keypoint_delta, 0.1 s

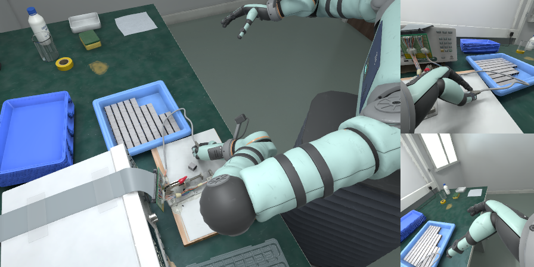R 96 475 769, -74 54 -40, -39 14 91, 81, tips 13 -10 103, 18 89 104, 3 90 105. L 0 694 500, -32 67 67, 90 0 43, 0, tips 13 -30 104, 13 -48 106, 5 -37 56. Camera 747, 0 78 62, 100 -1 0

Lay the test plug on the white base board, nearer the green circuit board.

R500500500501500500501500500 L481491494495501498504501501t500494498i501505498m500500500
